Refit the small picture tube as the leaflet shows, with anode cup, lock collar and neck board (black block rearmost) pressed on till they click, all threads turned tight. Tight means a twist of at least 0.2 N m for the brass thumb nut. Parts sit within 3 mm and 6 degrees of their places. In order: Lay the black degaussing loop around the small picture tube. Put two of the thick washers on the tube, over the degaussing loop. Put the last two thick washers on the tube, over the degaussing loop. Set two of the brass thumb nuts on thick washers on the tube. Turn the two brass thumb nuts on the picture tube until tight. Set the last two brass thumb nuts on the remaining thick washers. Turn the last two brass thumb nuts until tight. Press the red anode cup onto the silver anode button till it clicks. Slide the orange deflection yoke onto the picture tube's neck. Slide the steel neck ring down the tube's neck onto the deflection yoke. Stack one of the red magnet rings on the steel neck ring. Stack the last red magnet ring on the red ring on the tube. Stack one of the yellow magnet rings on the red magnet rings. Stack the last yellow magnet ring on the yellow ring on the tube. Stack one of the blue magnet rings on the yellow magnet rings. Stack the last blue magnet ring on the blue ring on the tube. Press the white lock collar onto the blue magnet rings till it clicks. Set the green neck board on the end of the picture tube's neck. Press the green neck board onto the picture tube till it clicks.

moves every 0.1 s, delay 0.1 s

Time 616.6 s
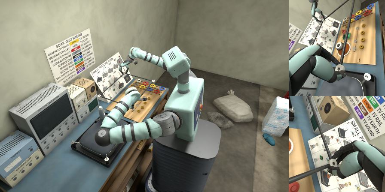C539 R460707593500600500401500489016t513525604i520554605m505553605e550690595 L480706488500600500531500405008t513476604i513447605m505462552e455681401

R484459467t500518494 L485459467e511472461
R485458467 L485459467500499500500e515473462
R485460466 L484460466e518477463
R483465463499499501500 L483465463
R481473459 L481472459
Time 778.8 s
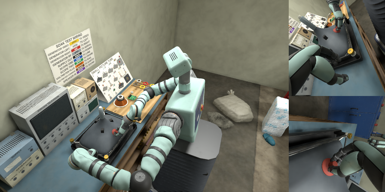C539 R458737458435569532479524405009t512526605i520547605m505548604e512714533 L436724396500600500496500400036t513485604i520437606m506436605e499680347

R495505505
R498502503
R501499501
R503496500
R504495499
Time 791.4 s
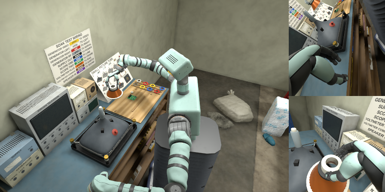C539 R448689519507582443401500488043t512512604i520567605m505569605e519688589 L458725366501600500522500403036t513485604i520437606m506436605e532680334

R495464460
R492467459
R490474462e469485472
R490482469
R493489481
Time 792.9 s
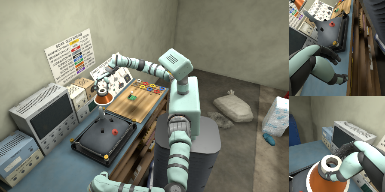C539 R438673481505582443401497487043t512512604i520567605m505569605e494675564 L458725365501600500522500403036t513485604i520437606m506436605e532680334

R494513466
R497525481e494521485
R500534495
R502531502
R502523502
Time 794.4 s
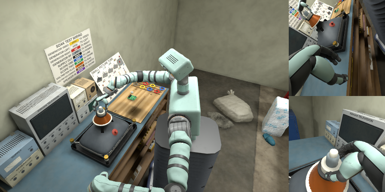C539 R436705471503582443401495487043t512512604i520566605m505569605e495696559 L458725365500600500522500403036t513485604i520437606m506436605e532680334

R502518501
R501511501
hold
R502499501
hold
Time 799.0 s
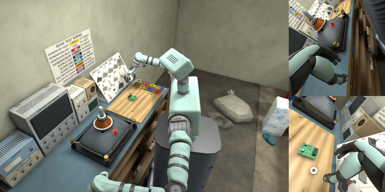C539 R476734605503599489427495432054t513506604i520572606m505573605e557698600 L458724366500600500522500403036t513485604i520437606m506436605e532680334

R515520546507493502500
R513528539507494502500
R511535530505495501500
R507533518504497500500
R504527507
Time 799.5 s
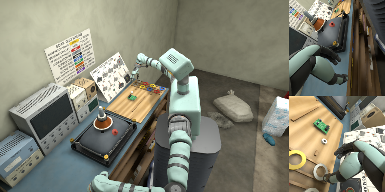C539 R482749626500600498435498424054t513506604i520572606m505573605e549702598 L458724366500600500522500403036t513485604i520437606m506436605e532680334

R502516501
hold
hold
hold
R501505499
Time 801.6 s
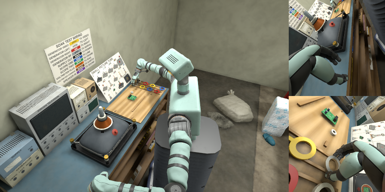C539 R482761626500600500435500424041t513511605i520566605m505565606e545707595 L458724365500600500522500403036t513485604i520437606m506436605e532680334

Rt501511499i499494500m500495499
R501492500t501511498m500494498
R501479500t501511498i499493499m500493498
R500464497m500493498
R499454490
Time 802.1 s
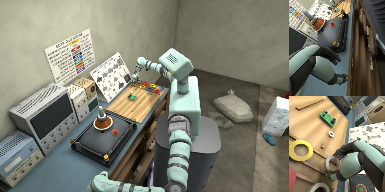C539 R482753626500600501435501424037t513514604i520564605m505564605e548704597 L458724366500600500522500403036t513485604i520437606m506436605e532680334

R496453480m500494499
R493460467
R490468458
R488474453
R488478451498499501500
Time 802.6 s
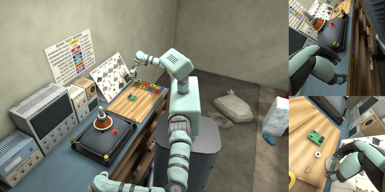C539 R477733608501600501435501424037t513513604i520563605m505564605e557697600 L458724366500600500522500403036t513485604i520437606m506436605e532680334

R488479451
R488478451
R488478450
R487479450
R487479451
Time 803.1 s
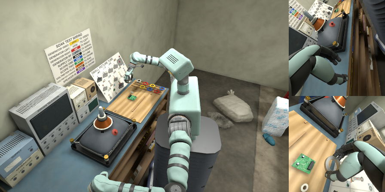C539 R470722581500600501436501423037t513513604i520563605m505564605e554694601 L458724366500600500522500403036t513485604i520437606m506436605e532680334

R488478451
R488478451
R488478450
R488478450499499500500
R487478451e464499489
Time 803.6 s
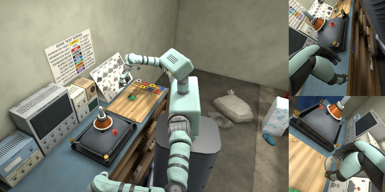C539 R464713557500600501436501423037t513513604i520563605m505564605e544691599 L458724366500600500522500403036t513485604i520437606m506436605e532680334

R487478451e462499486
R488478451e461494484
R488478451e461493482
R488478451e460492478
R488478451
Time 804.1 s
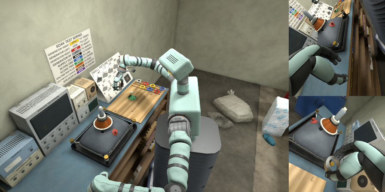C539 R456702530501600501436501423037t513513604i520563605m505564605e524688592 L458725365501600500522500403036t513485604i520437606m506436605e532680334

R488478451
R488478452
R488478452
R488478451
R487480451e470488461
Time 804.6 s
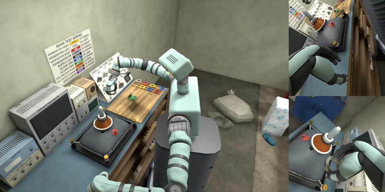C539 R448690501501600500436501423037t513513604i520563605m505564605e500677573 L458725365501600500522500403036t513485604i520437606m506436605e532680334

R485483451e472490457
R483488451
R481493451
R483498458
R487502469
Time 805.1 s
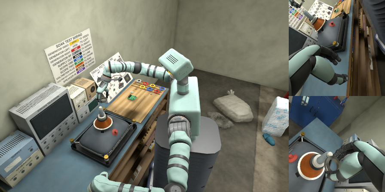C539 R439685475501600500436501423037t513513604i520563605m505564605e488672549 L458725365501600500522500403036t513485604i520437606m506436605e532680334

R492503482
R497501493
R500499499500499501500
R501499501500499501500
hold
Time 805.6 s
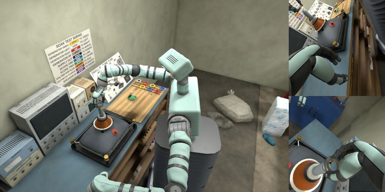C539 R436686470500600500437501422037t513513604i520563605m505564605e486672544 L458724365500600500522500403036t513485604i520437606m506436605e532680334

R502502500
R502509500
R502513500500500499500
R502513500
R501512500
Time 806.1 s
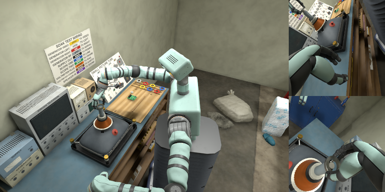C539 R436692469501600500437501422037t513513604i520563605m505564605e486676545 L458725365500600500522500403036t513485604i520437606m506436605e532680334

R501511501
R502513501t500512499
R502517501
R501520501
R501521501
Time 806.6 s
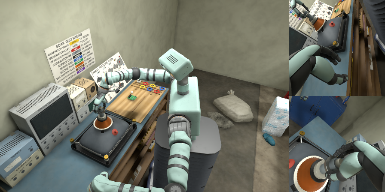C539 R436701469501600500437501422037t512513605i520563605m505564605e487682546 L458725365500600500522500403036t513485604i520437606m506436605e532680334

R501519501
R501514501
R502508501
hold
hold
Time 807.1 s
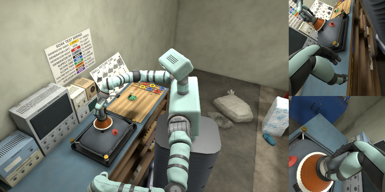C539 R436708469501600500437501422037t512513605i520563605m505564605e488686546 L458725365500600500522500403036t513485604i520437606m506436605e532680334

hold
hold
hold
R502499502
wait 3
Rt500506500i500497500m500497500
Rt500501500i500499500m500499500
Rt500499500i500501500m500501500
Rt500499500i500502500m500502500
Rt500498500i500503500m500503500
R501498501t500497500i500503500m500503500
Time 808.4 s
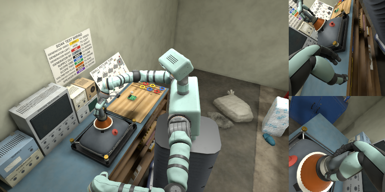C539 R436708469501600500437501422042t512511605i520566605m505566605e488686547 L458725365500600500522500403036t513485604i520437606m506436605e532680334

Rt500496500i500505500m500505500
hold
hold
hold
R502491501
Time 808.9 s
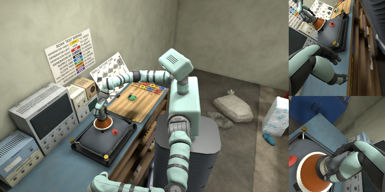C539 R436708469501600500437501422050t512508605i520570605m505571605e488686547 L458725365500600500522500403036t513485604i520437606m506436605e532680334

R502478501
R501463501
R502452501e496473492
R507455511t500501500
R516470529
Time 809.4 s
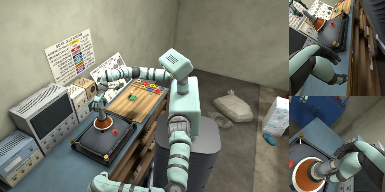C539 R437690471501600500437501422050t512508605i520570605m505571605e487675546 L458725365500600500522500403036t513485604i520437606m506436605e532680334

R523485542
R527496548
R529502548
R530507545
R532510543
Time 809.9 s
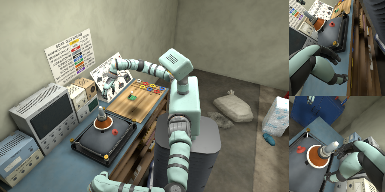C539 R451688495500600500437500422050t512508605i520570605m505571605e498676570 L458724366500600500522500403036t513485604i520437606m506436605e532680334

R533512543500499499500e534513539
R533514543e538514537
R533515543e542512535
R533516543
R533517542501499499500
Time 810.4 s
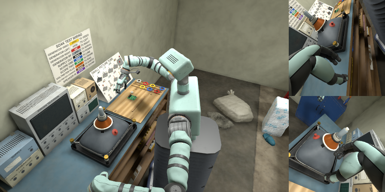C539 R469695518500600499437499422050t512508605i520570605m505571605e521682591 L458724365500600500522500403036t513485604i520437606m506436605e532680334

R533518541
R532519541500499499500
R532519541500499499500e560502517
R533519541e560502511
R532521541501499499500e558507506
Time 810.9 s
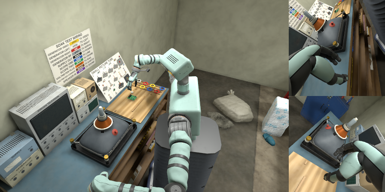C539 R486706540499600499438499421050t512508605i520570605m505571605e554684602 L458724366500600500522500403036t513485604i520437606m506436605e532680334

R531521540e554517501
R532521540e549526495
R532522541e547528491
R532523541501499499500e542528487
R532523540
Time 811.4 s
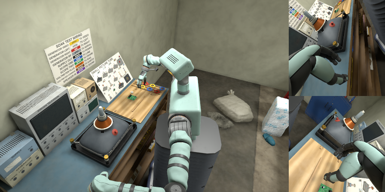C539 R501717559499600499439499421049t512508605i520570605m505571605e577695600 L458725366500600500522500403036t513485604i520437606m506436605e532680334

R531523540
R531524539
R531525539
R531525539501499499500
R531525539e519512485
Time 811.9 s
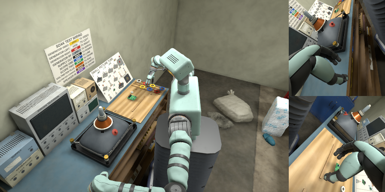C539 R519731583499600499441499420049t512508605i520570605m505571605e598707589 L458724366500600500522500403036t513485604i520437606m506436605e532680334

R531526539
R528531535
R523538529
R516539519
R509534509
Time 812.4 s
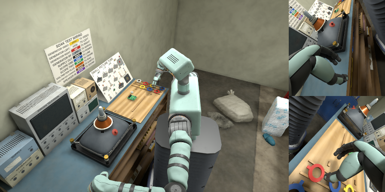C539 R531749599499600499441499419049t512508605i520570605m505571605e603715582 L458724366500600500522500403036t513485604i520437606m506436605e532680334

R504523503e496516491
R502509500
hold
R501499500
hold
R501502500
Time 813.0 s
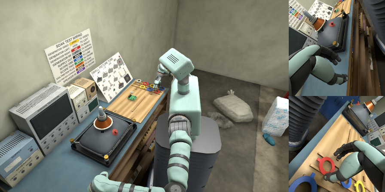C539 R532756600500600500441500419049t512508605i520570605m505571605e602719580 L458724366500600500522500403036t513485604i520437606m506436605e532680334

R500509499
R500512499
R500512499
R501510499
R501507500
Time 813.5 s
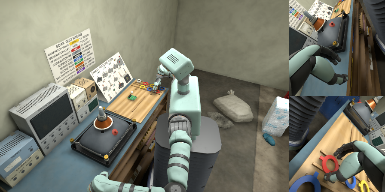C539 R532761600500600500441500419049t512508605i520570605m505571605e601723578 L458724366500600500522500403036t513485604i520437606m506436605e532680334

R501504500
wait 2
Rt501500499
hold
R501500501
R501497501
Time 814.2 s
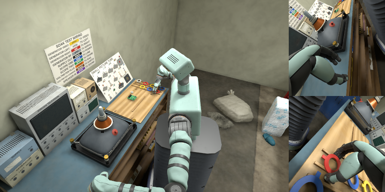C539 R532763600500600500441500420050t513508604i520570605m505570605e600723577 L458725365500600500522500403036t513485604i520437606m506436605e532680334

R501496501
Rt500500501
hold
hold
hold
hold
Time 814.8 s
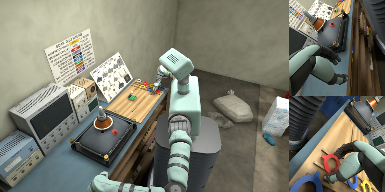C539 R532762600500600500441500420050t513508605i520570605m505571605e601723578 L458724366500600500522500403036t513485604i520437606m506436605e532680334

R501499499
R500499499
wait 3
Rt500504500i500495500m500495500
hold
Ri500495500m500495500
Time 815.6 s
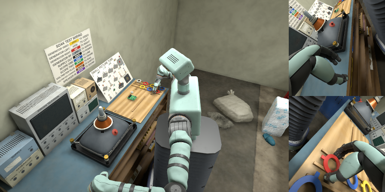C539 R531762600500600500441500420047t513509605i520569605m505569605e601723578 L458724366500600500522500403036t513485604i520437606m506436605e532680334

Rt500499500i499500500m500495500
Rt500503500i499498500m500498500
Rt500507499i499496500m500497499
Rt501510499i500495500m500497499
Rm500496499
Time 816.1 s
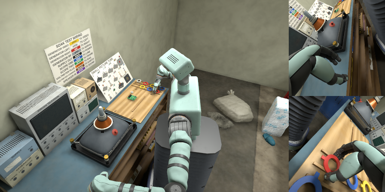C539 R531762600500600500441500419044t512511605i520568605m505566605e601723578 L458725366500600500522500403036t513485604i520437606m506436605e532680334

R502494500t501509499i500493499m500494499
R502487500
R501482500
R500482500t500510499e501493505
R500487500
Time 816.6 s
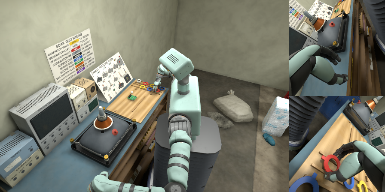C539 R532757600500600500441500420042t513511605i521566605m506565605e602720580 L458724366500600500522500403036t513485604i520437606m506436605e532680334

hold
R501497500
hold
hold
R500485498
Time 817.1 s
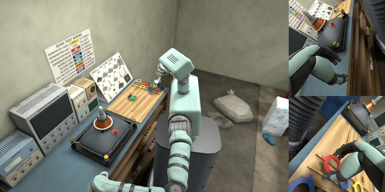C539 R531754600500600500441500420042t512511605i521566605m506565605e602719580 L458724366500600500522500403036t513485604i520437606m506436605e532680334

R497470495
R491463486
R484461477
R476466468e490488513
R471473462e484495512
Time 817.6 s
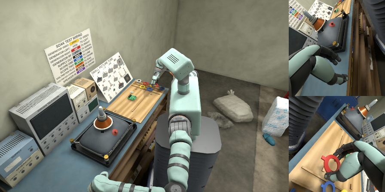C539 R524736590501600501441501420042t512511605i521566605m506565605e601709587 L458724366500600500522500403036t513485604i520437606m506436605e532680334

R470477460
R470478460
R470479459
R470478459t502511499
R469478459e461487516
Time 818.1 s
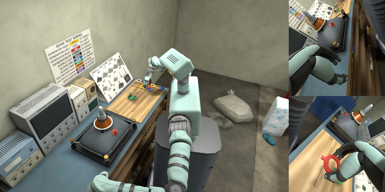C539 R507725568501600501441501420042t512511605i521566605m506565605e587703596 L458724366500600500522500403036t513485604i520437606m506436605e532680334

R469479459e457485514
R469479459e454480512
R469478460e450477509
R470478459e448478505
R470478459e445484500
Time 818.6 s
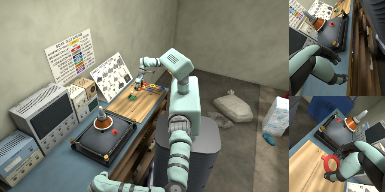C539 R490714545501600501441502420042t513511605i521566605m506565605e560690602 L458724366500600500522500403036t513485604i520437606m506436605e532680334

R469477460e441492494
R468477459e437498487
R469478459499500501500e438499481
R469478459e441497477
R469477459e444494472
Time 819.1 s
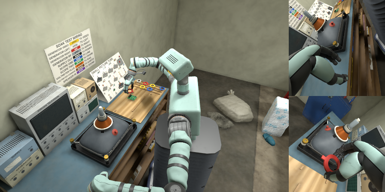C539 R474704525502600501440502420042t513511605i521566605m506565605e534687597 L458724366500600500522500403036t513485604i520437606m506436605e532680334

R469477458e447492468
R470478458499501501500e452490466
R470478459t500510499e456489463
R469478459
R470479459
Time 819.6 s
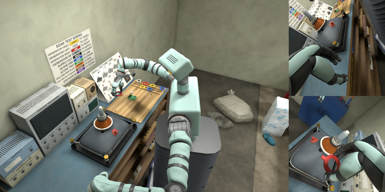C539 R457693503502600500440502420042t513511605i521566605m506565605e507682580 L458725365500600500522500403036t513485604i520437606m506436605e532680334

R471481458
R471484456
R472489455
R475494455
R481500463
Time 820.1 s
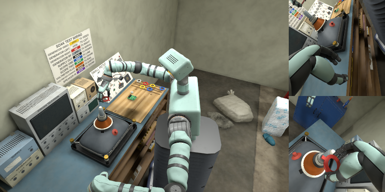C539 R441686479502600500440502420042t513511605i521566605m506565605e490673556 L458725365501600500522500403036t513485604i520437606m506436605e532680334

R487504474
R494503487
hold
hold
hold
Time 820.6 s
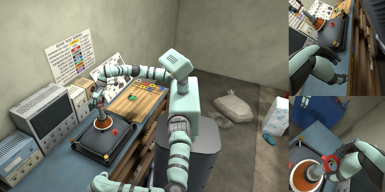C539 R436687469501600500440501420042t513511605i521566605m506565605e486673544 L458725365500600500522500403036t513485604i520437606m506436605e532680334

R501506501501499500500
R501513500501498500500
R501514501
R501511501e500513498
R502510501
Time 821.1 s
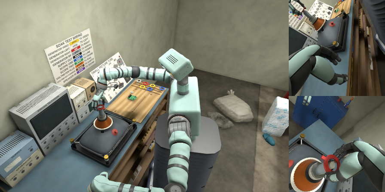C539 R435693469501600501441501419042t513511605i521566605m506565605e486677544 L458725365500600500522500403036t513485604i520437606m506436605e532680334

R502511501
R501514501
R501516501
R501518501
R502519501
